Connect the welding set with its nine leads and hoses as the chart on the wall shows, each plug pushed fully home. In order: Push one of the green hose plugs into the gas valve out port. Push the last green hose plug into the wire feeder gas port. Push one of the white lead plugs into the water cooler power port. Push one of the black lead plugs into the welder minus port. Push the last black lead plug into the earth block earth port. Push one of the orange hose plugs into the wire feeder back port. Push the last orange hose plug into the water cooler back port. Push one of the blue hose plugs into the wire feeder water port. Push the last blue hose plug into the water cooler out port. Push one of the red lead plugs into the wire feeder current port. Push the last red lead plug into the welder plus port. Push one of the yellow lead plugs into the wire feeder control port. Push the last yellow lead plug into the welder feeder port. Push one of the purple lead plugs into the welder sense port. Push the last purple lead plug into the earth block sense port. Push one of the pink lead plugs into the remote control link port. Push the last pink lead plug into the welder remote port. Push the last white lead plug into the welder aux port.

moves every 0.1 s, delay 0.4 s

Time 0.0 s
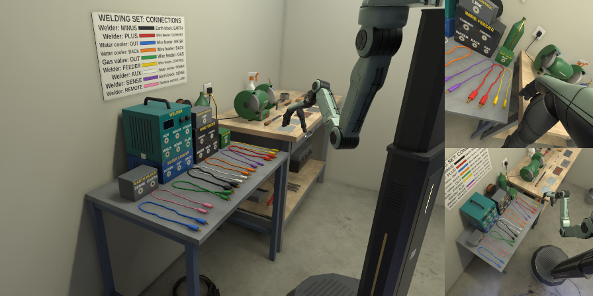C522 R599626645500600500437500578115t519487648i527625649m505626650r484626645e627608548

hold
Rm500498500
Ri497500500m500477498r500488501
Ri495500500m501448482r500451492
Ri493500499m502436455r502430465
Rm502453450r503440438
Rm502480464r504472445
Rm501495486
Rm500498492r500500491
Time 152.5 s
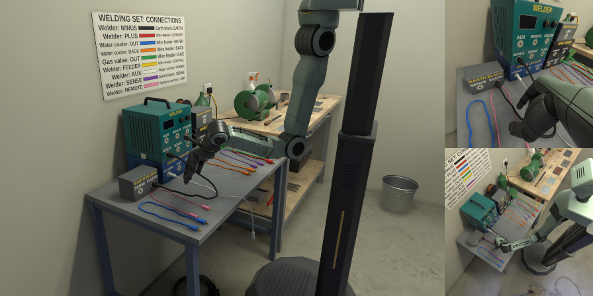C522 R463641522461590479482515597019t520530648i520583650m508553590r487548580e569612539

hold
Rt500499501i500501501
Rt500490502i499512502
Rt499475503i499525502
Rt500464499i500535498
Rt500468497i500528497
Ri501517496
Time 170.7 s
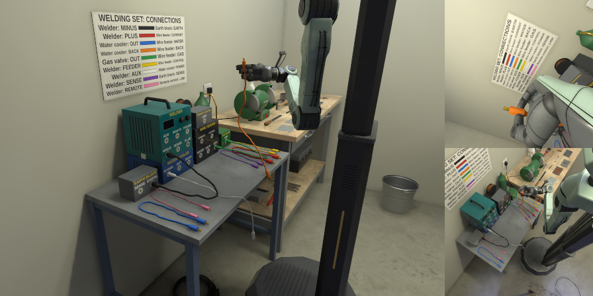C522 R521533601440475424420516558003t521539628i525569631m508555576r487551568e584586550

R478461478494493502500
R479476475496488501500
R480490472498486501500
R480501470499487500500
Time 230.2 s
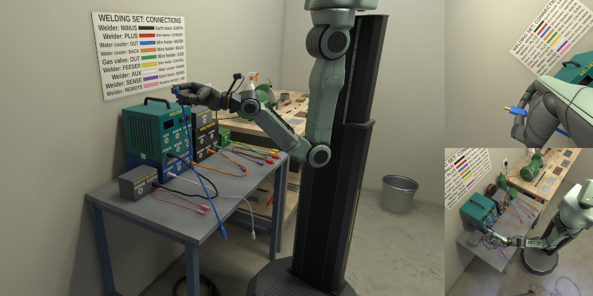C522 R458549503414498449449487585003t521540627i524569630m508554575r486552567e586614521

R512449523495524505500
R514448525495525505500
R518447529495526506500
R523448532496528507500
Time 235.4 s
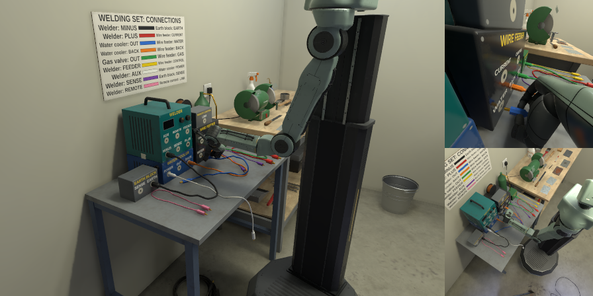C522 R480664624461589524554501584004t520539628i524569631m508555574r486553566e563610537

hold
hold
hold
hold
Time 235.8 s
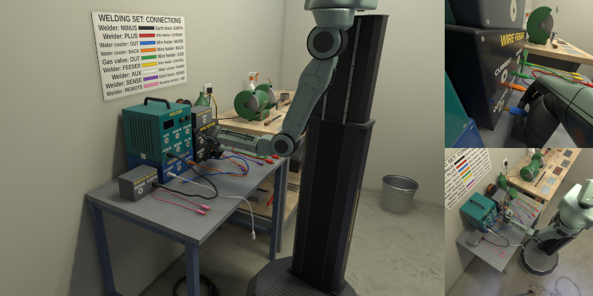C522 R480664624461589524554501584004t520539628i524569631m508554575r486552567e563610537

hold
hold
hold
hold
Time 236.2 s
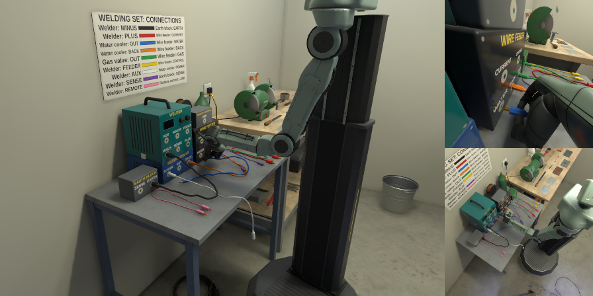C522 R480664624461589524554501584004t520539628i524569631m508554575r486552567e563610537

hold
hold
hold
hold
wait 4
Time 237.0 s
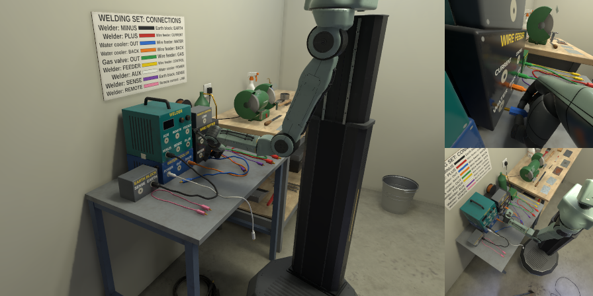C522 R480664624461589524554501584004t520539628i524569631m508554575r486552567e563610537

hold
hold
hold
hold
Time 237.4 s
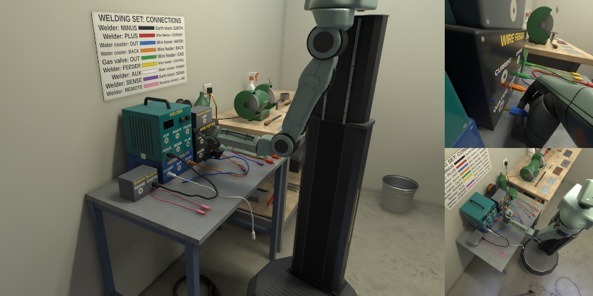C522 R480664624461589524554501584004t520539628i524569631m508554575r486552567e563610537

hold
hold
hold
hold
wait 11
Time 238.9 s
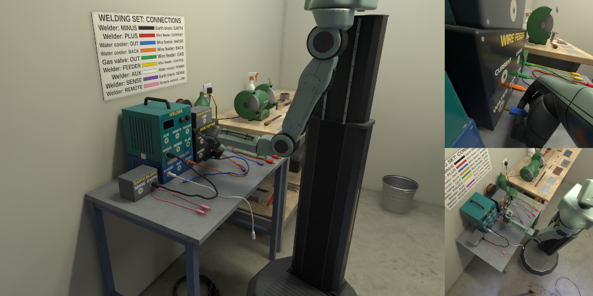C522 R480664624461589524554501584004t520539628i524569631m508554575r486552567e563610537

hold
hold
hold
hold
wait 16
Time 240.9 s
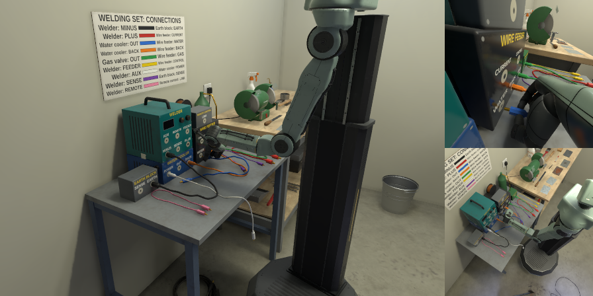C522 R480664624461589524554501584004t520539628i524569631m508554575r486552567e563610537

hold
hold
hold
hold
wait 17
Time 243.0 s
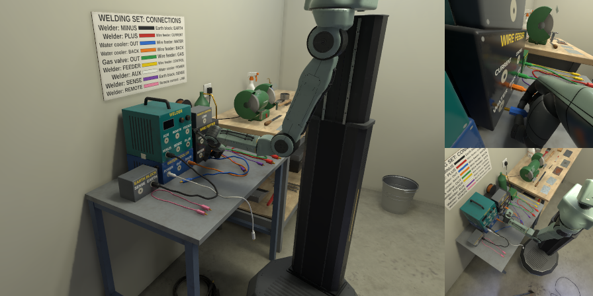C522 R480664624461589524554501584004t520539628i524569631m508554575r486552567e563610537

hold
hold
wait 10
R499499501501502501500
R498499501501504502500
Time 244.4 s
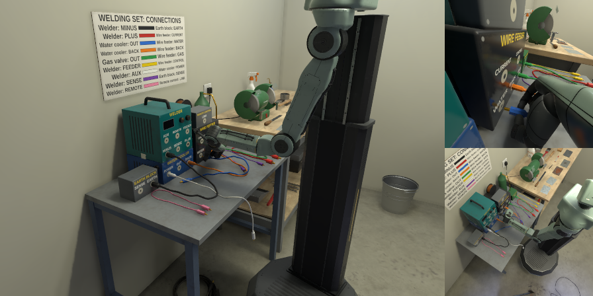C522 R480664624461589524554501584004t520539628i524569631m508554575r486552567e563610537

R498499501501503502500
R498499502501502501500
hold
hold
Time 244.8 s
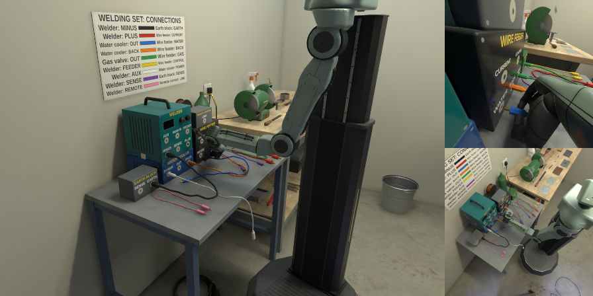C522 R480664624460588526556501583004t520539628i524569631m508554575r486552567e562609537

R500500500500500501500
hold
hold
hold
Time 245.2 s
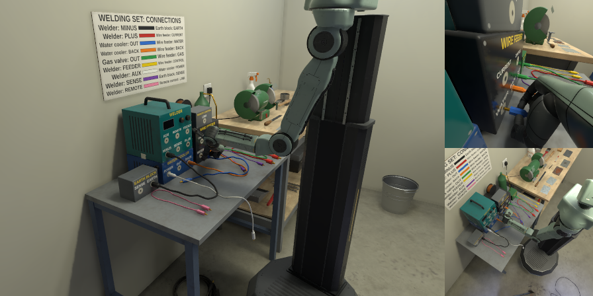C522 R479664625460587528558501582004t520539628i524569631m508554575r486552567e561609538

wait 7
R500500500
R498500501
R496500502
R496500502500500499500
R498500502
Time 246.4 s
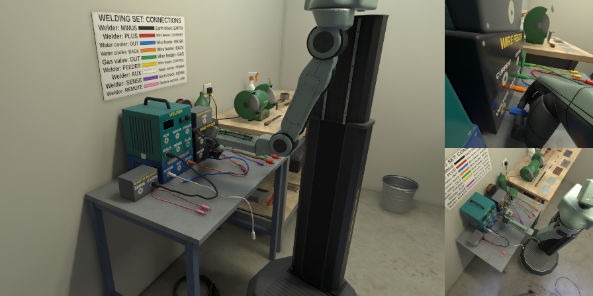C522 R479664625459587528558501582004t520539628i524569631m508554575r486552567e561609538

hold
Rt504515494i503486492m500500501
Rt504517492i503483490
Rt504520491i504481489
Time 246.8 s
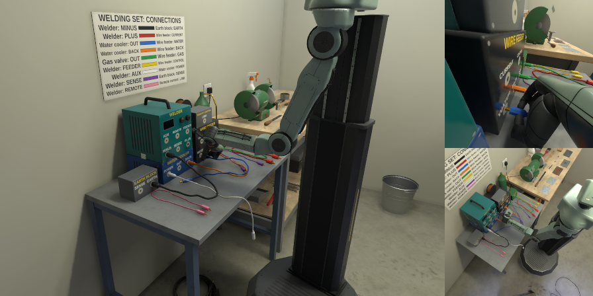C522 R478664626460587528558500582004t520539628i524569631m508554575r486552567e560608539

Rt505521490i503479487
Rt505523488i502477485
hold
Rt505519491i504481489m500500499r500501499
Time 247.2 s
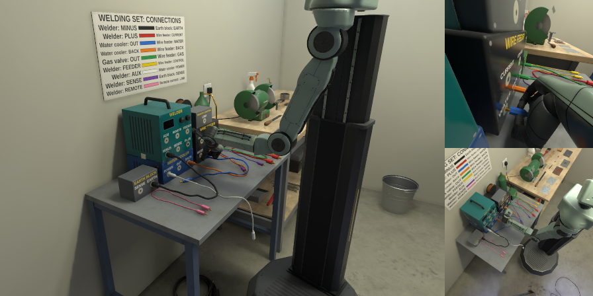C522 R478664626460587528558500582003t520540628i527569631m508554576r486552567e560608539

R499500500t504515494i503485492m500501498r500501498
Rt504512496i502488494r500501499
R499500500500501500500t505515493i503484491m500500501
R498500499t505518492i503482489m500499501r500499501
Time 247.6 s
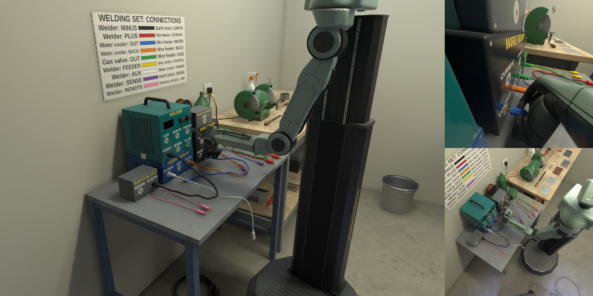C522 R478664626460587528558500582003t519540628i524569631m508554576r486552567e560608539

R498500499500501500500t505521490i504480488
R498499499500502500500t505523489i505478486
R496499500t505525487i505476484
R492499502500501500500t506524487m500500501
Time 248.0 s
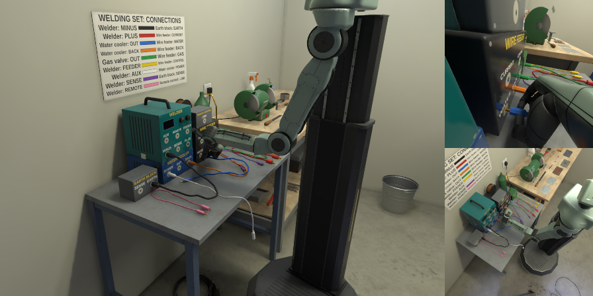C522 R478664626460587528559501581003t520539628i524569631m508555575r486553566e559608539

R489499503
R487498503
R487497502
R487497501
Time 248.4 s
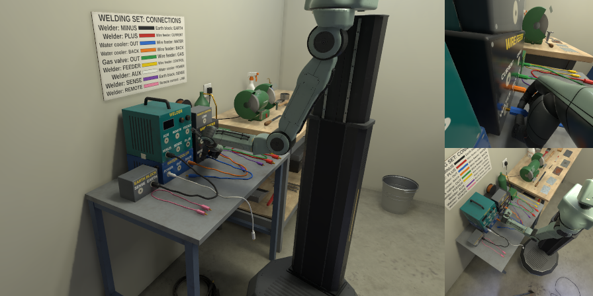C522 R477664626461587529561501580002t519540628i524569631m508554575r486552567e557608540

R487498501
R490499501
R492499502
R493499503
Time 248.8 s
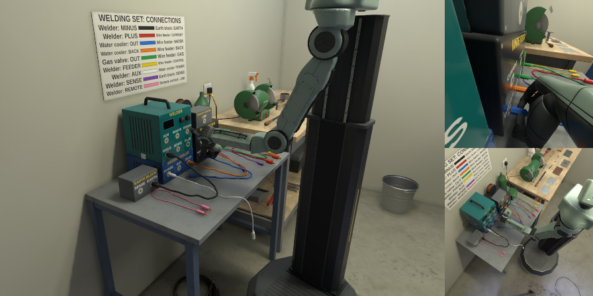C522 R475663627461587529561501579002t519541628i525570631m508554576r486552567e555607541

R495499502
R497500501
R499500500
hold
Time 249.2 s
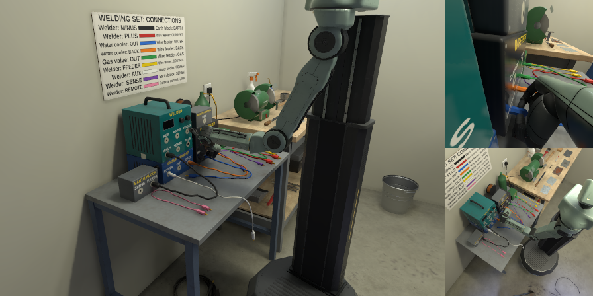C522 R475664627461587529561501579002t519541627i525570631m508554576r486552567e555606541

R499500501
hold
hold
hold
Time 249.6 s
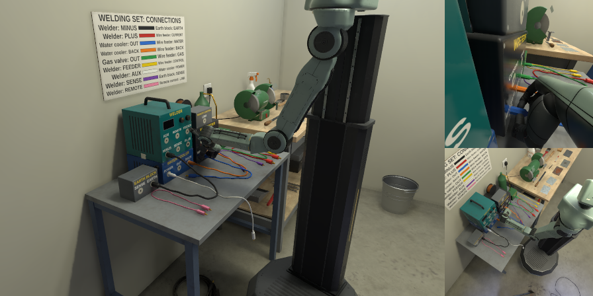C522 R475664627461587529561501579002t520541628i525570631m508554576r486552567e556607540

R500500500
hold
R501500500
R502500499
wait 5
